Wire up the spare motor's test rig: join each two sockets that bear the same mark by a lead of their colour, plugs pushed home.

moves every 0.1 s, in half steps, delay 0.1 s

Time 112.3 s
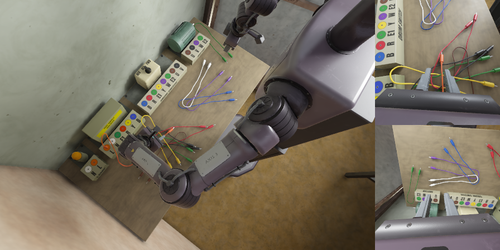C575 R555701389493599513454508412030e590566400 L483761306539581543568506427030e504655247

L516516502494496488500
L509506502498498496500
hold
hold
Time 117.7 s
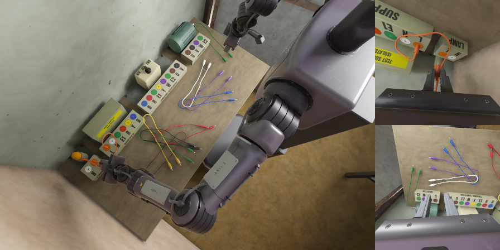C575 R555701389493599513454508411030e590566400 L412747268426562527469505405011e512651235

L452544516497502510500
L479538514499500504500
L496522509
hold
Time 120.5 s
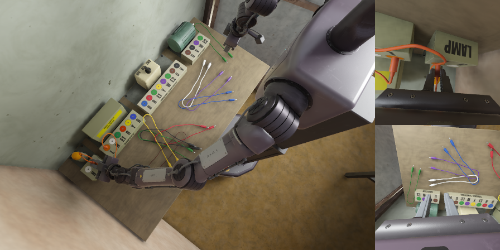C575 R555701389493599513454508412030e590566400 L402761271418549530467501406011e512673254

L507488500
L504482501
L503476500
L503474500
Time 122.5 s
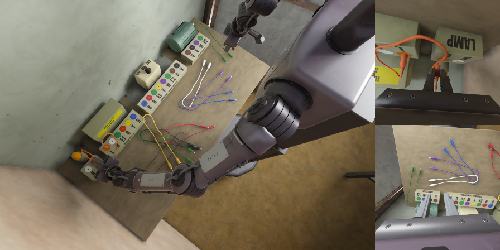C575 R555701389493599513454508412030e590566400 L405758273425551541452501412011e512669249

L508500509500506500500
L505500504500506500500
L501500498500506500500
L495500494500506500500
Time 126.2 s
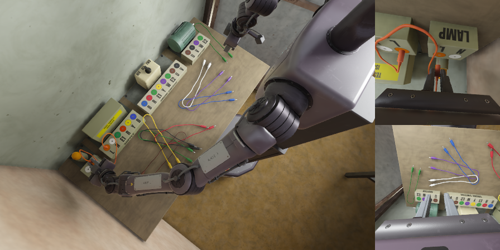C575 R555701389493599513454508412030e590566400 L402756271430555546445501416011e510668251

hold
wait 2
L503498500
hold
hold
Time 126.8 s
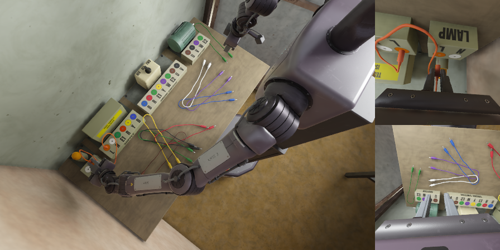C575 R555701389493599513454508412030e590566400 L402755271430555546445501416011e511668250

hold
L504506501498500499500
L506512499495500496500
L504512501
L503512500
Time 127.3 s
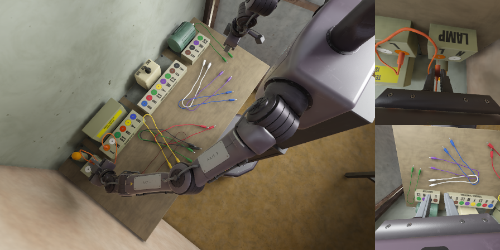C575 R555701389493599513454508412030e590566400 L402757271431557545445500416011e510669252

L503514500
L503512500
L504510501
L504512501
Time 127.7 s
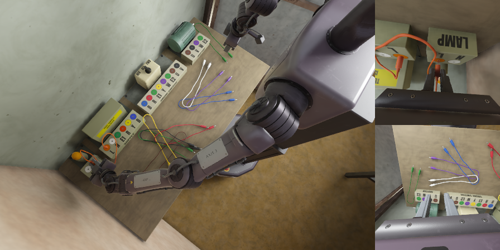C575 R555701389493599513454508412030e590566400 L402760270431556545445500416011e509671256

L504510501
L504510501
hold
hold
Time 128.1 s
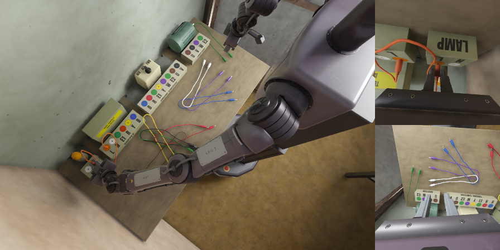C575 R555701389493599513454508412030e590566400 L402761270431556545445500416011e509672259

hold
L504504501498500499510
hold
L504504501502500501500
L503506502505500504500
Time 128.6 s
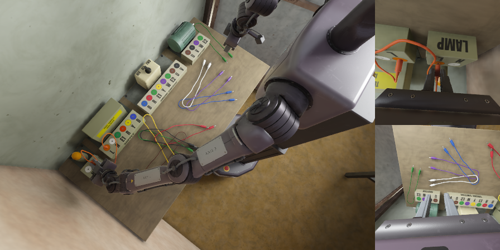C575 R555701389493599513454508411030e590566400 L402761270431556545445500416012e509673259

L499504504504500505500
L500500503502500504478e486508555
Le489504537
hold
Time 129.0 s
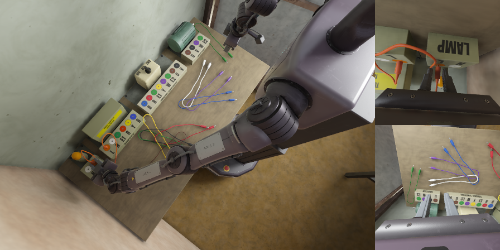C575 R555701389493599513454508411030e590566400 L402762271429553547445500416021e507675269

hold
L503498500500500503500
hold
L503500502500500500500
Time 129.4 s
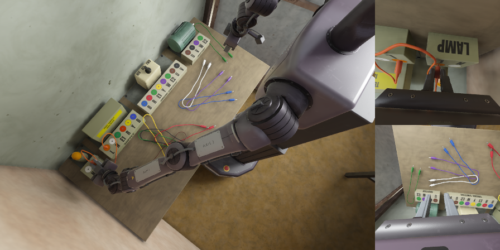C575 R555701389493599513454508411030e590566400 L402762271429552547445500416012e507675269

hold
hold
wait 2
L503500500501500496500e500492480
L504502501499500492500e503488467
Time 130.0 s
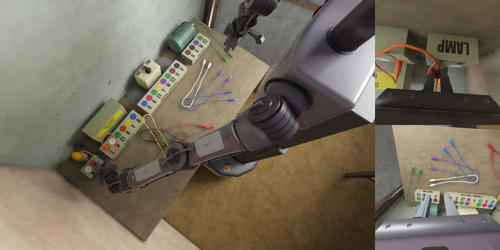C575 R555701389493599513454508411030e590566400 L402762271429553546446501416011e507675267

L507506500
Le496504522
hold
hold
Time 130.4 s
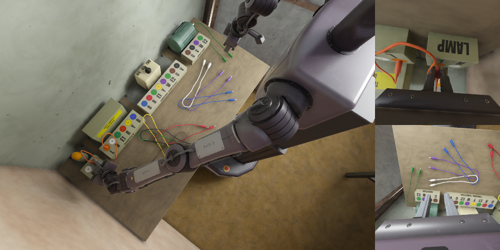C575 R555701389493599513454508412030e590566400 L402762271430554546446501416011e507675268

hold
hold
L504496501e509490452
L503482502502502497500e515480421
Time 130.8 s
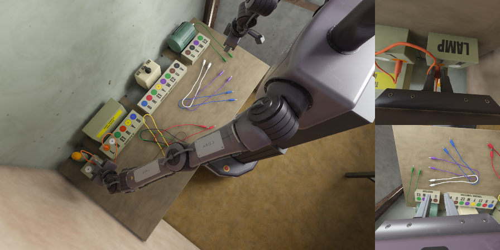C575 R555701389493599513454508411030e590566400 L402762271430555546446501416011e508674264

L499476504e505482454
L493482510
L501498506
L519504492
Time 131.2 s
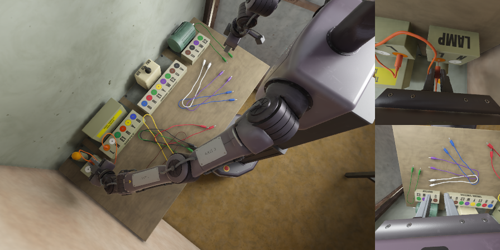C575 R555701389493599513454508412030e591566400 L401760272431555548445503417011e508672261

L532502471
L541500466
L544500468
L542500472
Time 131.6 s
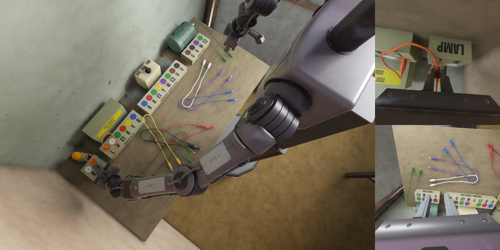C575 R555701389493599513454508411030e590566400 L409760265431555547445503417011e515670247

L537498475
L535494477
L526486482
L509470494
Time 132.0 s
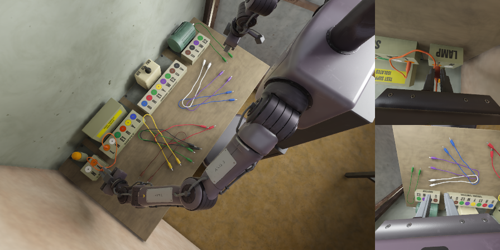C575 R555701389493599513454508412030e590566400 L416758260431555547445503417011e520666238

L491462508
L479468517
L471478525
L467488527
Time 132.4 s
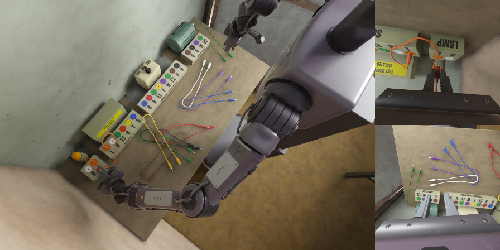C575 R555701389493599513454508412030e590566400 L411751264431555547445503417011e518662237

L467500527
L468512526
L473520522
L482526517
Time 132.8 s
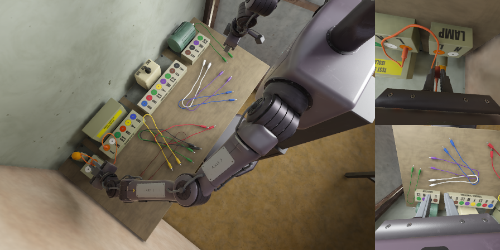C575 R555701389493599513454508411030e590566400 L404753269431555548445503417011e513667246

L492524511
L498512506
hold
hold
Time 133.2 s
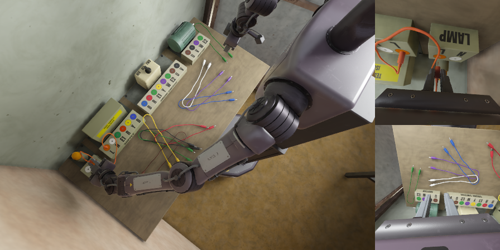C575 R555701389493599513454508412030e591566400 L402757271431555547445503417011e511670252

hold
L503506500488500489500
L503512500478502476500
L504512498483502482500
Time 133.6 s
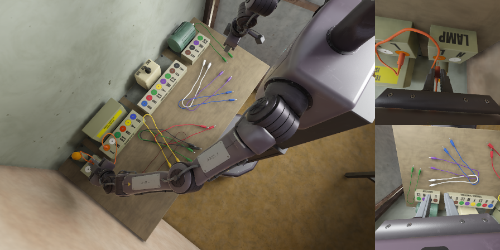C575 R555701389493599513454508412030e590566400 L402758271437564543445501417011e508667253

L506512499
L506514499
L503512500
L504518501
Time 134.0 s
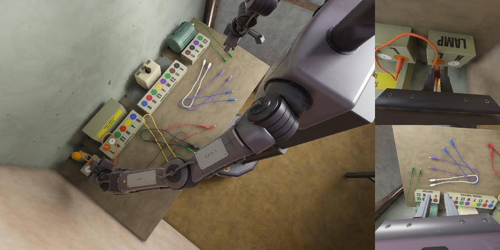C575 R555701389493599513454508412030e590566400 L402760270438566542444500417011e507668256

L507522500500500497500
L507520500
L508520499
L510524497497498498500e499514532
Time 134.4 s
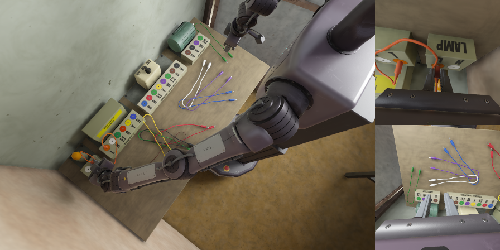C575 R555701389493599513454508412030e590566400 L402762270438566542444501417012e505670265

L510524500e503512512
L510520500498500496500e504508505
L510518500
L510512500
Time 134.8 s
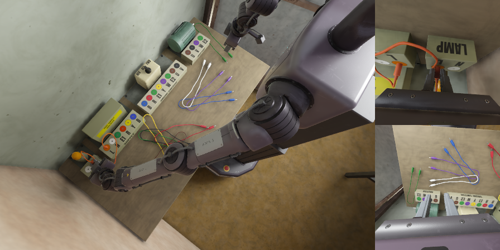C575 R555701390493599513454508412030e590566400 L402763270437565542445500417011e505672266

L507506500
L507502500
L507500500
L507498500
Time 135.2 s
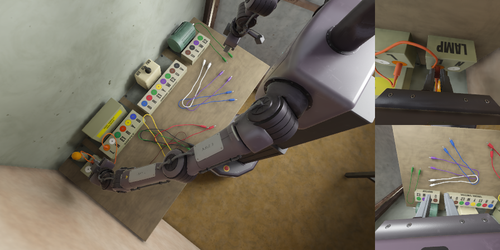C575 R555701389493599513454508411030e590566400 L402763270438567541445500417011e506669260

hold
hold
L507498500501502498512
hold
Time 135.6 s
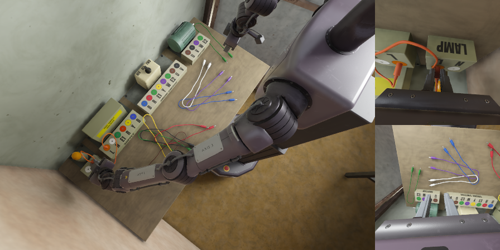C575 R555701389493599513454508411030e591566400 L402763270439567541444500417011e505669260

L507498500500500500500
hold
hold
hold
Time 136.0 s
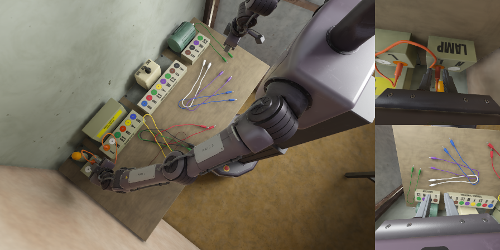C575 R555701389493599513454508411030e591566400 L403763270438567541445500417023e506669259

hold
L510490497
L523478493500500497500
L541462489498502496500
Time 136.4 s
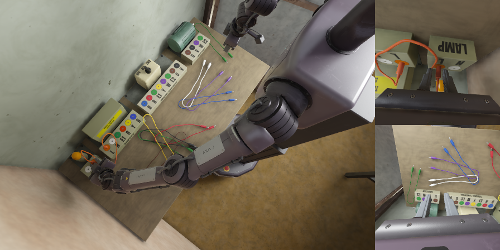C575 R555701389493599513454508411030e590566400 L405761270439568541445501417023e507664251

L558454494498504493500
L573452510497510485500
L589456532495518476500
L595462547497524470500
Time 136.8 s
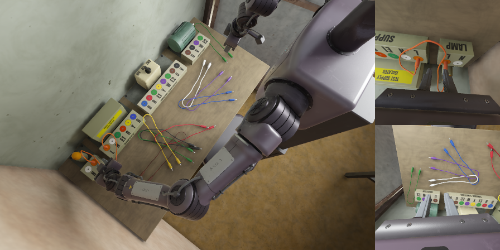C575 R555701389493599513454508411030e590566400 L420750271450575543439504421023e511646235

L597466554499526469500
L599460555503524472500
L600454554507518478500
L602450545509512482500
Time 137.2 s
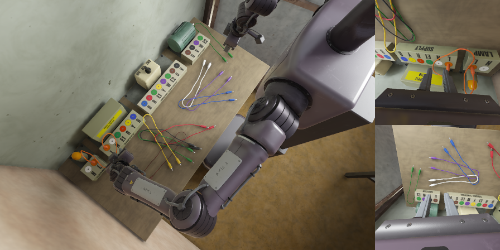C575 R555701389493599513454508412030e590566400 L441742283474582550429519432023e514633229

L601444539511506486500
L602440535510504487500e530430480
L600440531505502486500
L599442525500506480500
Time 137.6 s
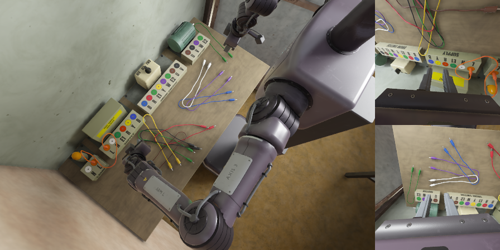C575 R555701389493599513454508412030e590566400 L463728290483582555430529435023e520617225

L601446519493512472500
L593450513485516466500
L585454507482518461500
L575460504482520461500
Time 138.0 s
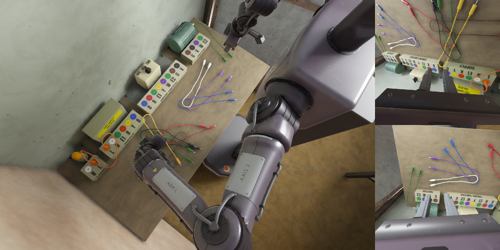C575 R555701389493599513454508412030e590566400 L483717293509588547432540439023e524608224

L565466504485518466500
L551474506492514474500
L537482508496510482500
L522490507
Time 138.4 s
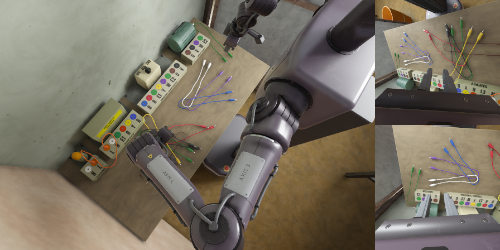C575 R555701389493599513454508411030e590566400 L494711294532587538434549443023e522610225

L509496504500502497500
hold
hold
hold
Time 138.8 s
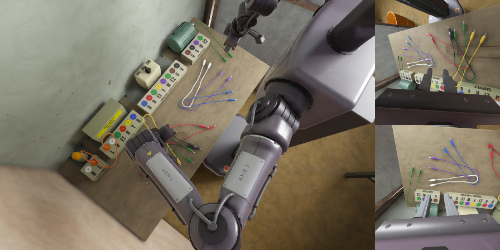C575 R555701389493599513454508411030e590566400 L495710294533586538435550443023e521611225

L503502500
hold
L503504500
hold
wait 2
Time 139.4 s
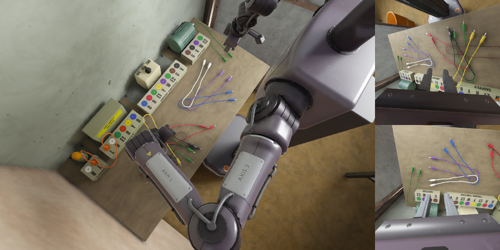C575 R555701389493599513454508412030e590566400 L495711294533586538435550443023e521611225

hold
R503502500500502500500
R500502500499506502500
R497502500499508502500
R496502499498512503500
R492502497498518503500
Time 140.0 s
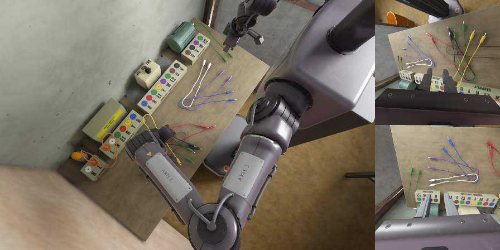C575 R554701389493599512450507414030e590566401 L495711294533586538435550443023e521611225

R490504497498522503500
R490504497495526504500
R487504497494530505500
R484504498495534504500
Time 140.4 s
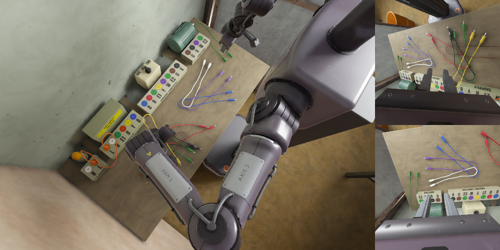C575 R551701388493599510435503424030e589568403 L495711294533586538435550443023e521611225

R482504497494538505500
R482504497494542505500
R480504497494548505500
R478506499492552504500
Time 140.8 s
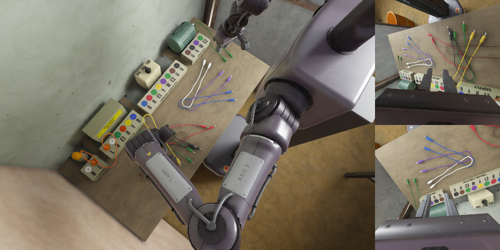C575 R546702388492599508415497448030e587571407 L495711294533586538435550443023e521611225

R477506500491554506500
R476506502491558506500
R475506503490562503500
R475508503489566502500
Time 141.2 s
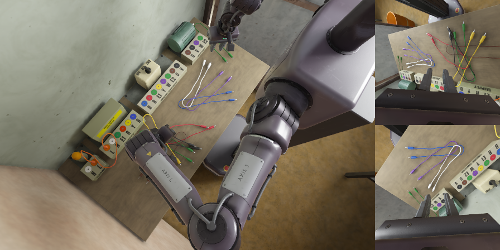C575 R540703388492600504401492490030e585576413 L495711294533587538435550443023e521611225

R477508507489568502500
R477510507489572502500
R477512510490576500500
R479512514491578498500
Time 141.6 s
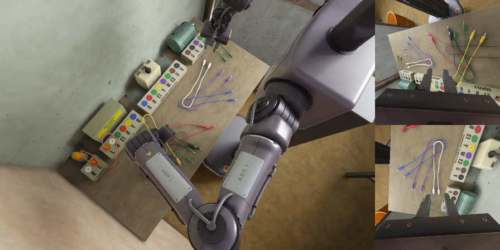C575 R534705389492600500410493543030e584583420 L495711294533586538435550443023e521611225

R481512515490580497500
R484516518490584497500
R486518522489586494500
R486520525490588493500
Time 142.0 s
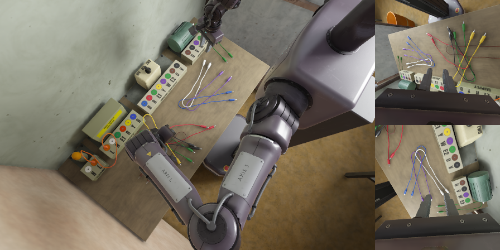C575 R529707393494600496454501589030e584591427 L495711294533586538435550443023e521611225

R489522527492590491500
R492524527492592491500e502538524
R497526530491592488500e505538524
R502528534493594487500e504538521
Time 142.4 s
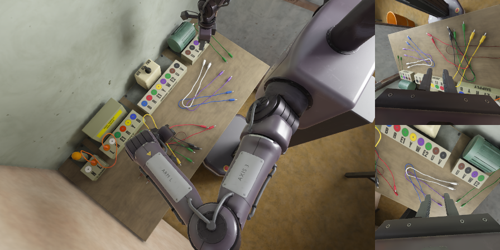C575 R527712399497600492522509597030e584601432 L495711294533586538435550443023e521611225

R505530534494594485500
R509530534495594484500 L504500501
R515532537496594482500
R518536536499592479500e506538515
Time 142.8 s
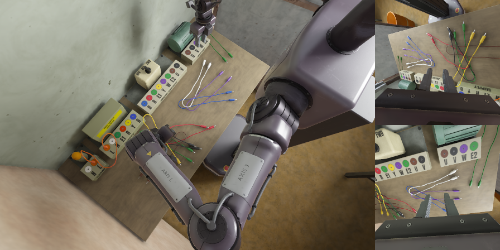C575 R527719406502599487582506557030e586611438 L495711294533586538435550443023e521611225

R522536537500592477500e506536512
R526536535500592477500e512538514
R530538536500590477500
R535538537501586476500
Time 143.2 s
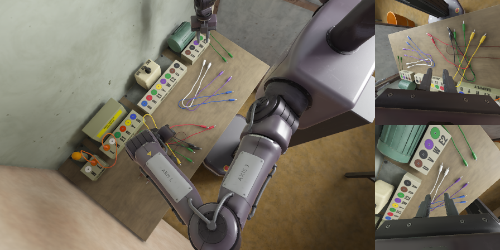C575 R532727415509598482599490490030e589620441 L495711294533586538435550443023e522611225

R536538535502586474500
R539536532505584474500e513532510
R543536530506580472500e514528505
R543536530506576472500e511528506
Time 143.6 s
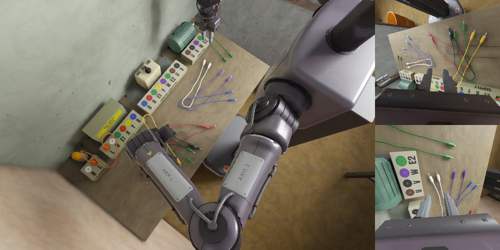C575 R540734422515596477568473432030e592628444 L495710294533587538435550443023e521610225

R545536527506574472500
R545530527508570473500
R549530525508566473500
R547528521508564473500
